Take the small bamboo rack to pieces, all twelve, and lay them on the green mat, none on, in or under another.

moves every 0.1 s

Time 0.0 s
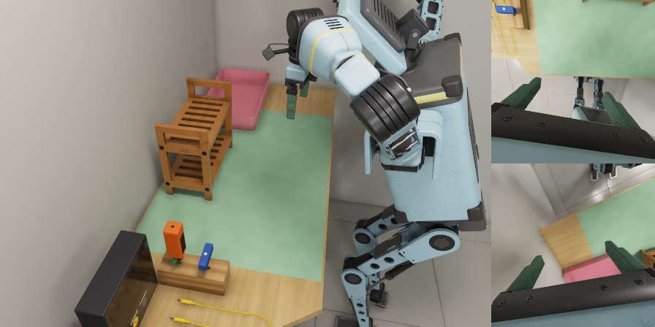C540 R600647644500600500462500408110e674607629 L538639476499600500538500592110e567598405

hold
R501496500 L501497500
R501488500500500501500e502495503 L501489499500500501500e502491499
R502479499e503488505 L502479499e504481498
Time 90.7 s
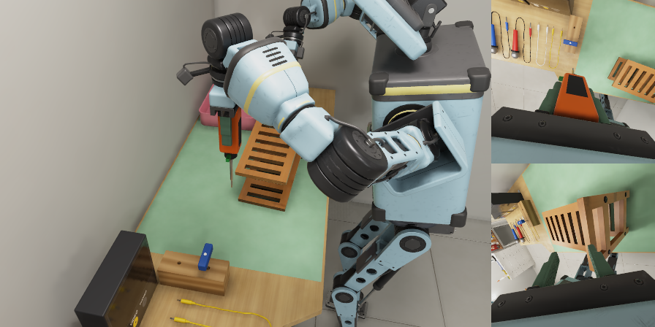C540 R538664555482581445524558578053e614621626 L495625419500600499520501598042e544602370

R511522534473500508500e550537513
R507533525473500509500e536534507
R505541518474500509500
R504546514475500508500
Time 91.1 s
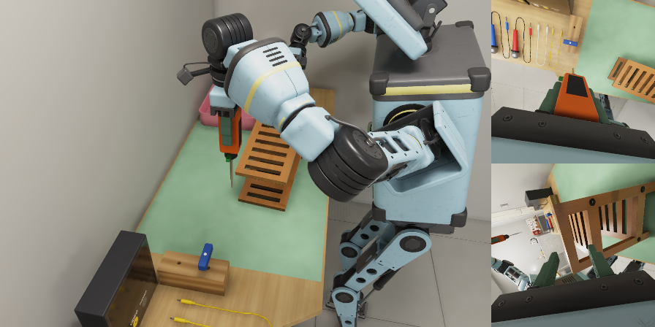C540 R542677566474550418516586548053e630636630 L495625419501600499520501598042e544602371

R503542512477500508500
R503540510479500508500
R500529503485500506500
R497516493492501503500
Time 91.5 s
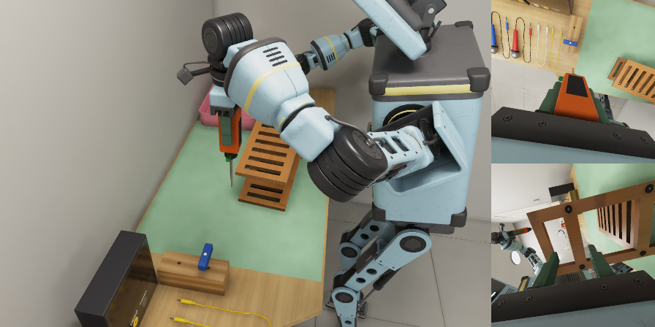C540 R543693570470523407507597521053e628647629 L495625419500600499520501598042e544602371

R497506490
R499502494
hold
hold
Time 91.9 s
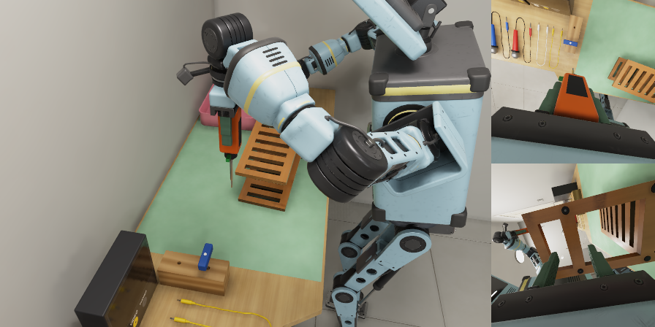C540 R542695568469518407506598517053e626649628 L495625419500600499520501598042e544602371

R500500499
R498501495499499500500
R496502489499498500500
R494504482500498500500
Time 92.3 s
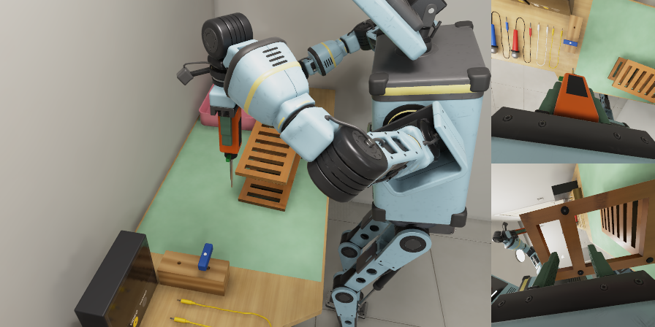C540 R541696565471517406506598516053e625650628 L495625419500600499520501598042e544602371

R493505477500497500500
R493504477
R494503481
R496503486e491500498
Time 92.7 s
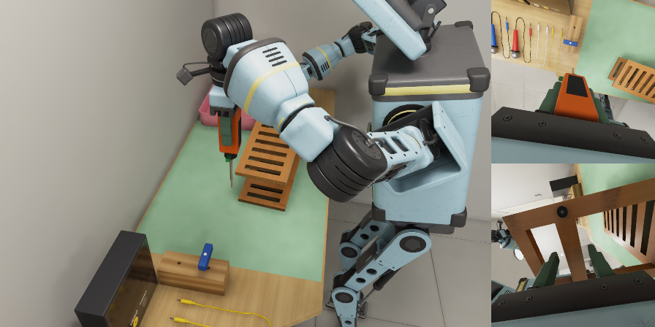C540 R538697556473517405505599516053e619652626 L495625419500600499520501598042e544602371

R497502489
R498500494
R500501498
hold
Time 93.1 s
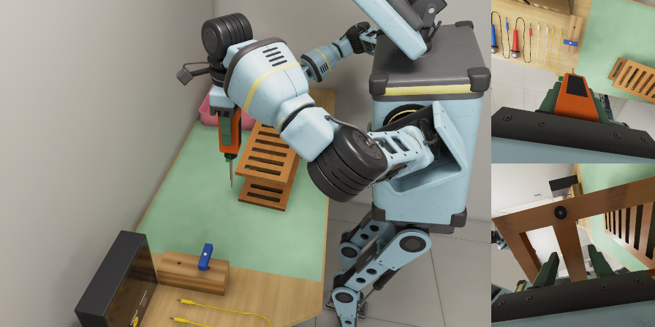C540 R537698553473517405505598516053e617652626 L495625419500600499520501598042e544602371

R501500500500500500460
R501500500500500500460
R500500500500500500467
hold
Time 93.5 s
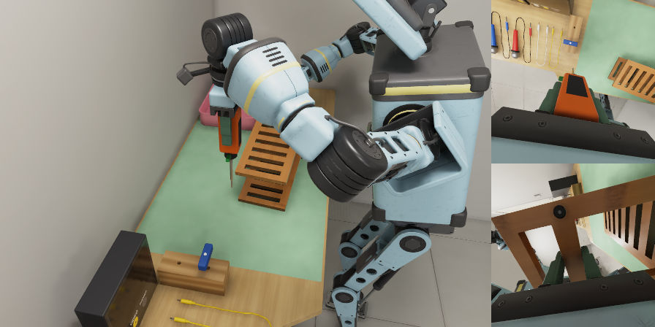C540 R538698553473517405505598516030e617652626 L495625419500600499520501598042e544602371

hold
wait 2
R500493498502500500500
R500485496505500499500
R501472499511500498500
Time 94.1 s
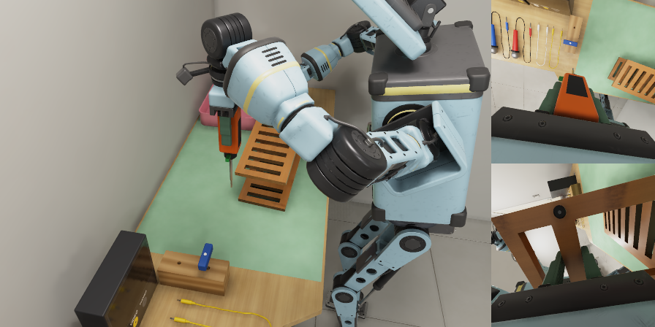C540 R538697552473519406506598518030e618651627 L495625419500600499520501598042e544602371

R503464505515499497500
R503459509516499497500
R503462508517499497500
R501466505517499497500 L500500500
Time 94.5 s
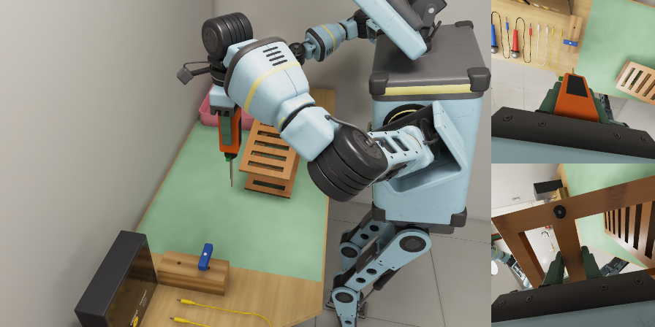C540 R539682555476545414513589543030e621636629 L495625419500600499520501598042e544602371

R500470501516499497500
R498473493516499497500e489471496
R496477484516499497500e481469493
R493480472516499497500e469465487
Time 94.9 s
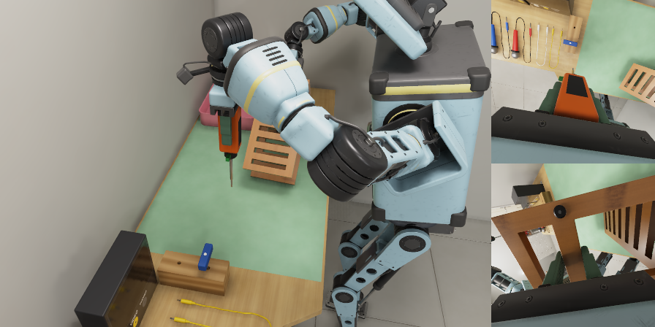C540 R538671552481567428519574564030e617624627 L495624419500600499520501598042e544602371

R491484463516499497500e460462480
R488487456516499497500e453458471
R487490454517499497500
R488494453517499496500
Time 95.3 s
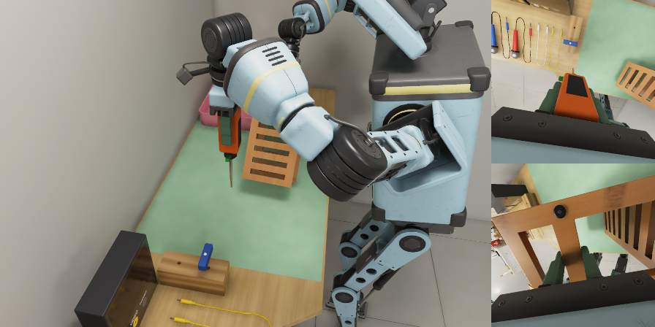C540 R533667537485582445523557579030e597606615 L495625419500600499520501598042e544602371

R488497454516499496500
R488500454516499496500
R488503453516499496500
R488507454516499496500
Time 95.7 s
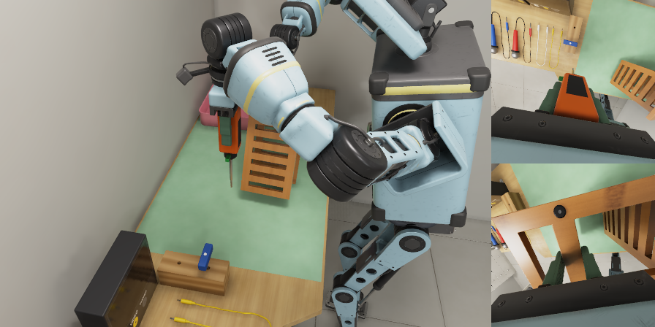C540 R528667517491594466526535590030e577593590 L495625419500600499520501598042e544602371

R489509456515499496500e467491432
R491509464513499497500e475496439
R493509472511500498500e482501451
R494509478509500498500e486505459
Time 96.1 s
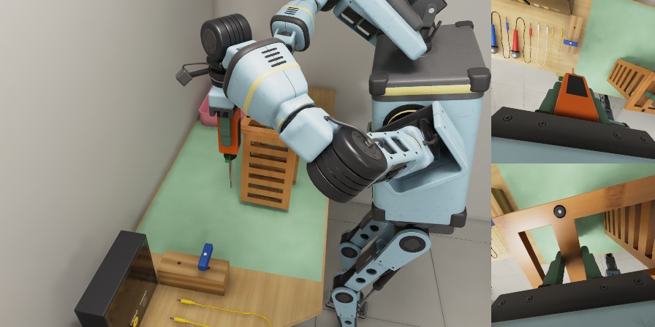C540 R523672498497599489526512596030e566591564 L495625419500600499520501598042e544602371

R495508480508500498500e488507462
R496507483507500498500e491507468
R497506488506501498500e493507475
R498502494e497503486
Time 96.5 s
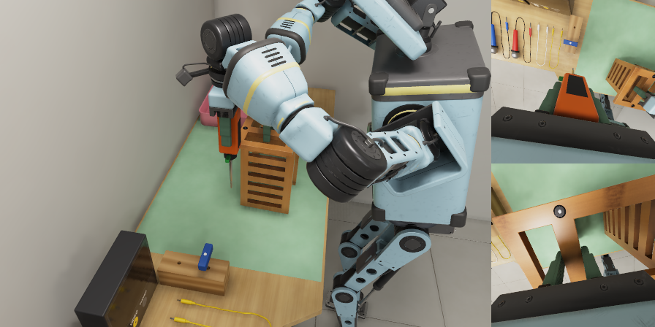C540 R521676490500600498525502597030e562594550 L495625419500600499520501598042e544602371

hold
hold
hold
hold
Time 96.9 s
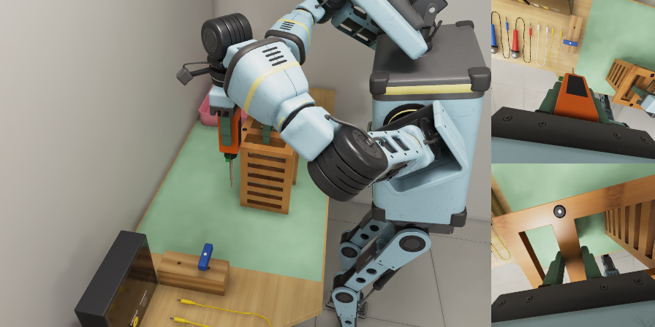C540 R520676489500600500526501597030e562594549 L495625419500600499520501598042e544602371

hold
hold
hold
R501499502
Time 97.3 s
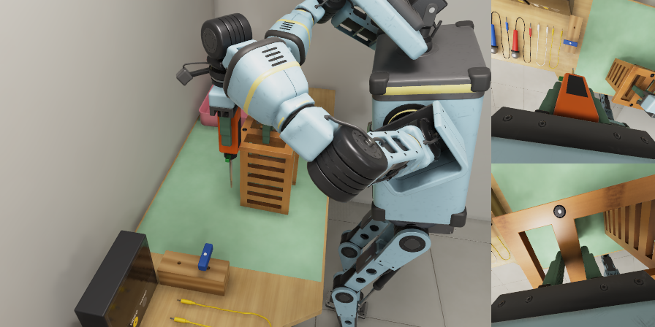C540 R520677489500600499526501597030e562594549 L495625419500600499520501598042e544602370

R501505502500501500516
hold
hold
R500501502500500500500
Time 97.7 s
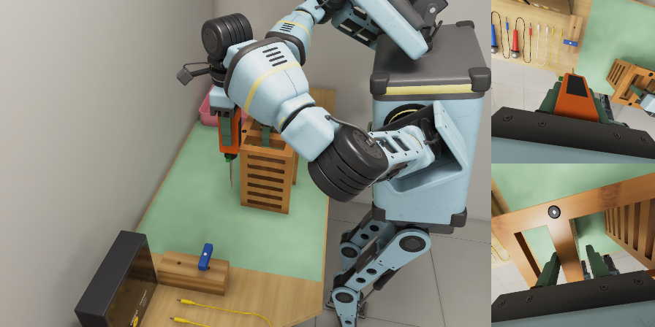C540 R521678489500600500527500596046e562595549 L495625419500600499520501598042e544602370

R500499501
R500492500
R500482500499500500540
R500466500498500500540
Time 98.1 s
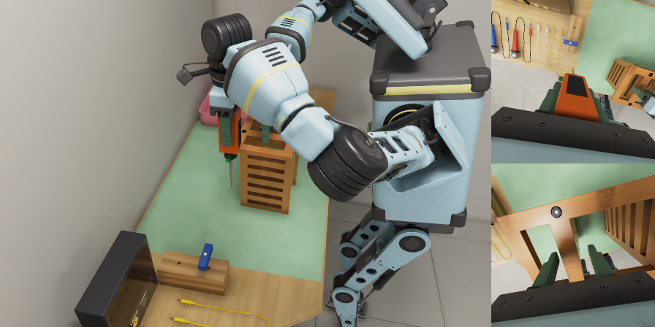C540 R521672489500600499526501596060e563593549 L495625419500600499520501598042e544602371

R501456502496500501540
R504458513491500503540
R508468526486500504529
R510480539483500504500
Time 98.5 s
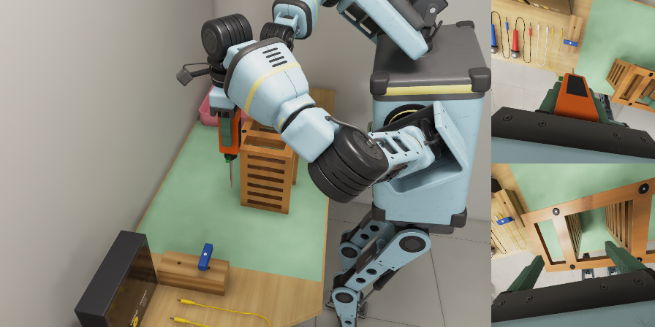C540 R523656496495599484526517595110e569587563 L495625419500600499520501598042e544602370

R512490546483500504500
R513495549483500504500e532512572
R514496548483500505500 L501498501
R514497548483500505500 L502499508
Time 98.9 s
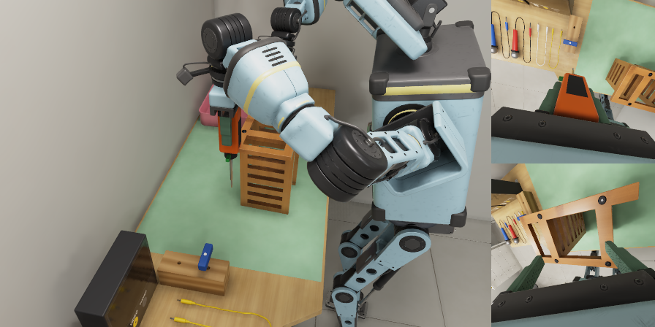C540 R528654517489590459524543587110e583591594 L495625419500600499520501598042e544602371

R513499547482499505500 L502499518
R511506547480500505500 L503500534
R511514544478500505500 L505500547
R509524537476500506500 L506499553e487483529
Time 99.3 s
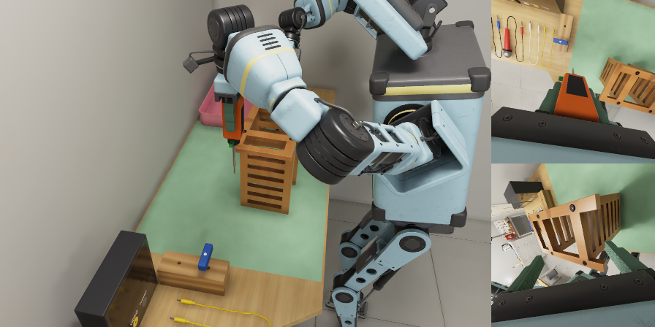C540 R533658536482572433519569570110e601611619 L496625435500600499520501598042e540598377

R507533529475500507500 L506499554e488482532
R504541519476500507500 L506500553e488484534
R502546510478500507500 L505501553e487487537
R499547502480500506500 L505499554e488487541
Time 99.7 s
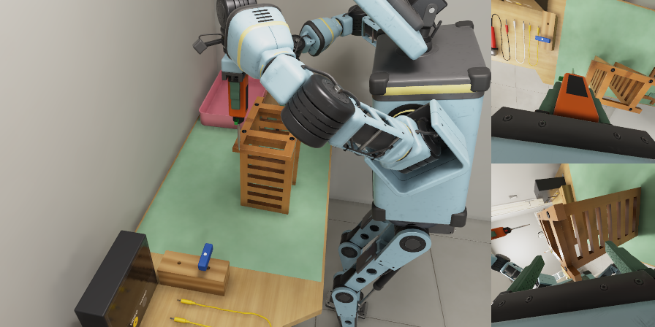C540 R535676543477543413511590541110e614635627 L499625459500600499520501598042e534591392

R499549498481500505500 L505500554e491487542
R499551496481500505500 L506501554
R499550496481500506500 L506499553
R500550496482500506500 L505503549
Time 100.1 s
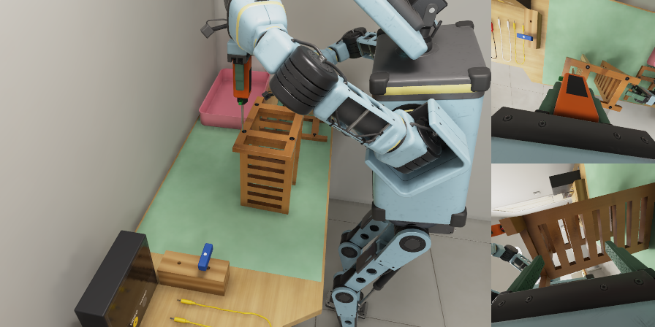C540 R534697542475514404504599514110e613657624 L501625482500600499520501598042e530587412

R499545495484500505500 L504506543
R498530491489500503500e490530484 L503511526e498501520
R497513486495500502500 L501514509e499502503
R497503489 L500509499501500500500
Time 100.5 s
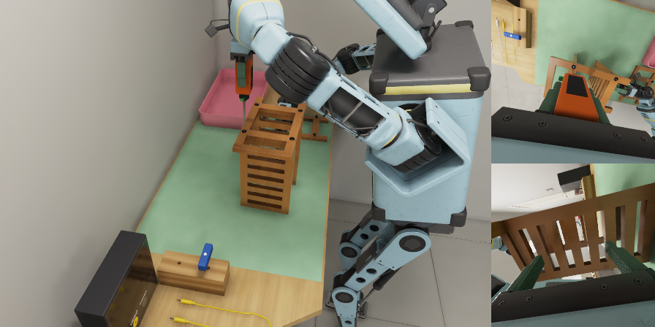C540 R533708539475500403500600500110e610671617 L501630492500600499520501598042e528587422

L500503498
hold
hold
hold
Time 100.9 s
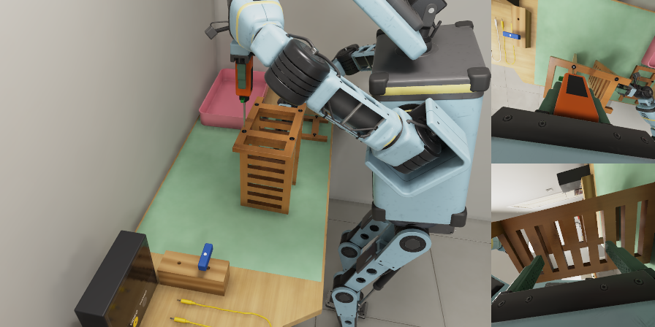C540 R533708537474500403500600500110e609671617 L501631492500600500520500598042e528588421

hold
R499499494 L500502500
R498500488 L501505502
R497500483
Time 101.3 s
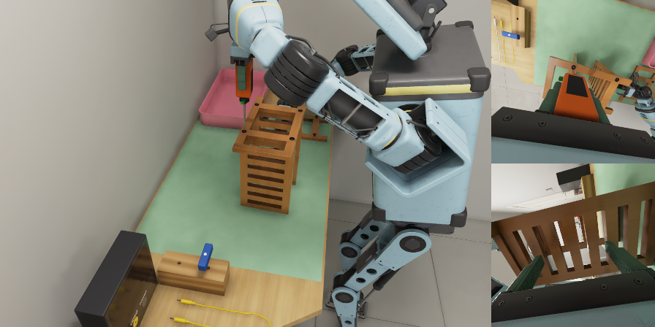C540 R532708535474500403500600500110e609672617 L501632492500600500520500598042e528588422

R497500481 L500500501
R497500482
R497500484
R496500486
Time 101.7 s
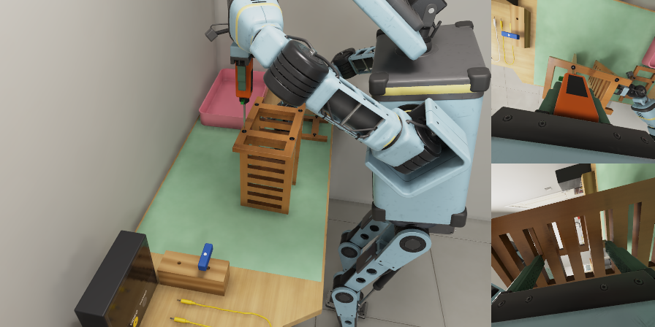C540 R531708527475500403500600500110e606674614 L501632492500600500520500598042e528588422

R497500489
R498500494
hold
hold
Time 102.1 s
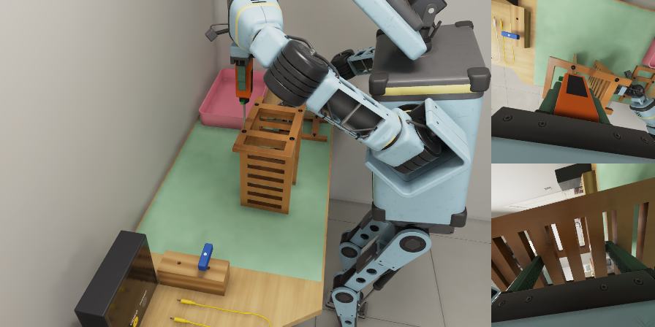C540 R530708524475500403500600500110e604675613 L501633492500600500520500598042e528588422

R501500500500500500460
R501500500500500500460
R500499500500500500463
hold
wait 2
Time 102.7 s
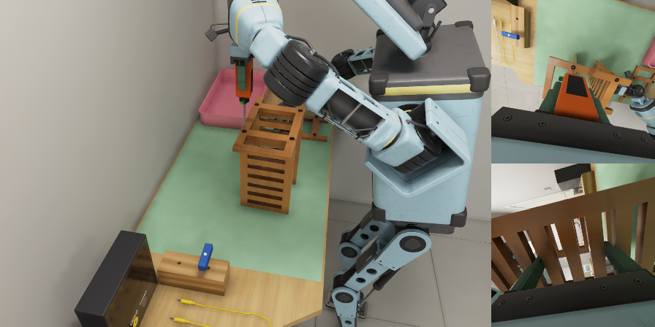C540 R530708525474501403500600501102e604675613 L501632492500600500520500598042e528588422

hold
hold
L500501500
L501504500
L501506500
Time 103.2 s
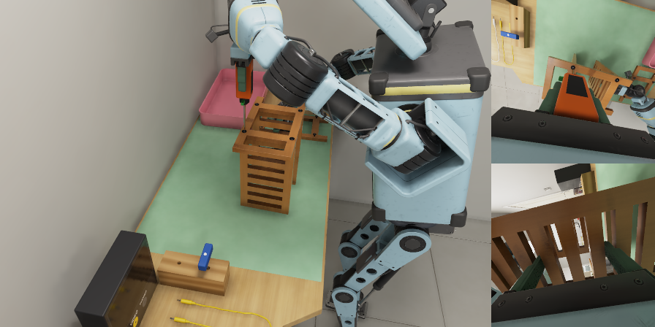C540 R530708525474501403500600501102e604675613 L502634493500600500520500598042e527589422

L500506499
L500506499
L500506500
L501507500
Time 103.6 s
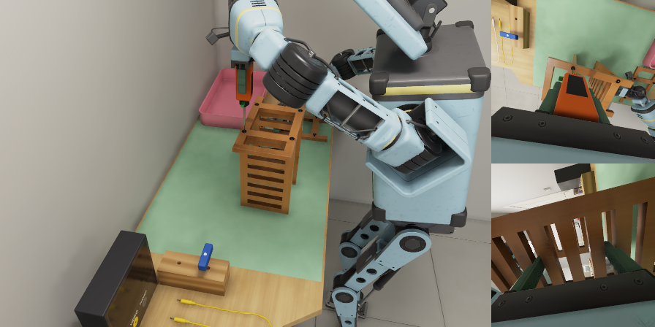C540 R530708525474501403500600501102e604674613 L502635492500600500520500598042e527589421

R500499499499500500500 L500507500
hold
hold
hold
